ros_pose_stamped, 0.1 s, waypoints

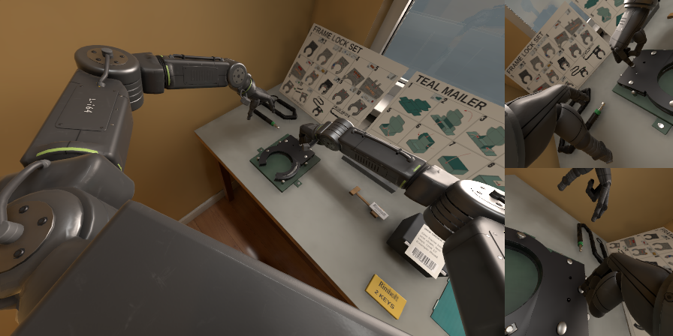R 612 42 830, 9 8 -99, 76 64 12, 0, tips 18 37 68, 15 40 105, 5 37 63, -8 34 56, -19 33 50. L 633 221 892, 0 0 -100, -76 65 0, 81, tips 13 11 103, 20 -89 104, 6 -90 105, -9 -33 55, -18 -33 50. Base. Camera 118 29 1369, 49 22 -84, 40 -91 0
right_pose: {position: {x: 0.6125, y: 0.0422, z: 0.8297}, orientation: {x: 0.423, y: 0.904, z: 0.057, w: 0.026}}
right_gripper: {position: 0.0000}
right_thumb: {thumb_x: 0.0180, thumb_y: 0.0372, thumb_z: 0.0676}
right_index: {index_x: 0.0148, index_y: 0.0404, index_z: 0.1046}
right_middle: {middle_x: 0.0053, middle_y: 0.0366, middle_z: 0.0626}
right_ring: {ring_x: -0.0085, ring_y: 0.0335, ring_z: 0.0558}
right_little: {little_x: -0.0188, little_y: 0.0328, little_z: 0.0501}
left_pose: {position: {x: 0.6326, y: 0.2210, z: 0.8919}, orientation: {x: 0.421, y: -0.907, z: 0.000, w: 0.000}}
left_gripper: {position: 0.0806}
left_thumb: {thumb_x: 0.0131, thumb_y: 0.0109, thumb_z: 0.1029}
left_index: {index_x: 0.0199, index_y: -0.0893, index_z: 0.1041}
left_middle: {middle_x: 0.0057, middle_y: -0.0900, middle_z: 0.1055}
left_ring: {ring_x: -0.0087, ring_y: -0.0334, ring_z: 0.0554}
left_little: {little_x: -0.0180, little_y: -0.0326, little_z: 0.0497}
base: {forward: 0.0000, left: 0.0000, turn_left: 0.000}

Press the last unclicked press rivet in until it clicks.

right_pose: {position: {x: 0.6103, y: 0.0416, z: 0.8161}, orientation: {x: 0.423, y: 0.904, z: 0.056, w: 0.026}}
right_thumb: {thumb_x: 0.0193, thumb_y: 0.0373, thumb_z: 0.0680}
right_index: {index_x: 0.0137, index_y: 0.0404, index_z: 0.1046}
right_middle: {middle_x: 0.0051, middle_y: 0.0361, middle_z: 0.0622}
right_ring: {ring_x: -0.0084, ring_y: 0.0335, ring_z: 0.0557}
right_little: {little_x: -0.0191, little_y: 0.0322, little_z: 0.0506}
left_pose: {position: {x: 0.6324, y: 0.2209, z: 0.8918}, orientation: {x: 0.423, y: -0.906, z: -0.001, w: 0.000}}
left_thumb: {thumb_x: 0.0122, thumb_y: 0.0111, thumb_z: 0.1028}
left_index: {index_x: 0.0199, index_y: -0.0895, index_z: 0.1041}
left_middle: {middle_x: 0.0056, middle_y: -0.0898, middle_z: 0.1047}
left_ring: {ring_x: -0.0088, ring_y: -0.0333, ring_z: 0.0553}
left_little: {little_x: -0.0177, little_y: -0.0327, little_z: 0.0497}
base: {forward: 0.0001, left: 0.0000, turn_left: 0.000}
